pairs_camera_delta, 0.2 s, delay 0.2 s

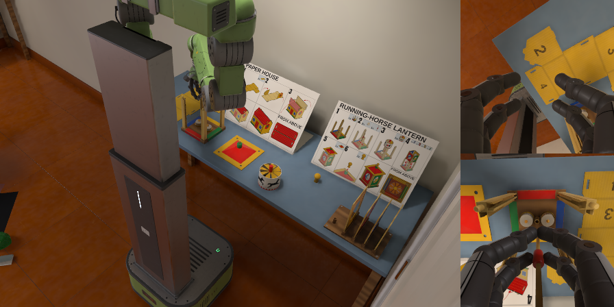R -136 -262 1680, -4 73 68, -77 -46 45, 0, tips 18 -6 146, 18 7 146, -18 14 147, -18 -12 147. L -408 -459 1774, -4 74 67, 95 -19 26, 39, tips 18 28 146, 18 -27 147, -18 -27 147, -18 27 147. Base. Camera 1160, 4 -74 -68

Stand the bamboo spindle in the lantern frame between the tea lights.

R: position x=+0 y=+8 z=+9 rotation rx=+0.1 ry=+0.0 rz=+0.1 thumb thumb_x=+0 thumb_y=+2 thumb_z=-1 index index_x=+0 index_y=-4 index_z=-1 middle middle_x=+0 middle_y=-7 middle_z=-2 ring ring_x=+0 ring_y=+7 ring_z=-2 | L: position x=+0 y=+0 z=+0 grip=+1 thumb thumb_x=+0 thumb_y=+0 thumb_z=+0 index index_x=+0 index_y=+0 index_z=+0 middle middle_x=+0 middle_y=+0 middle_z=+0 ring ring_x=+0 ring_y=+0 ring_z=+0 | base forward=+0 left=+0 turn_left=+0.0
